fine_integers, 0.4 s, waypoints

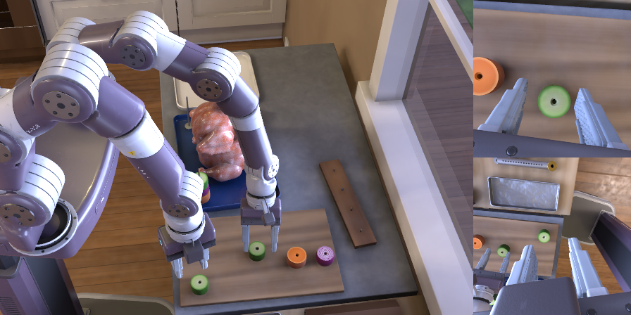R 334 -203 1134, 0 0 -100, -89 -45 0, 40. L 467 23 867, 2 -37 -93, -100 -4 -1, 57. Base. Camera 465 -837 2195, -4 65 -76, 100 7 0
33426,-20340,113380,-26714,16471,-55,3998,46680,2275,86733,20631,-19762,4044,5729,0,0,0

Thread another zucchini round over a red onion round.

33419,-20336,113382,-26713,16470,-50,3998,46035,3362,85283,20583,-19710,4118,5429,-1,-16,-3
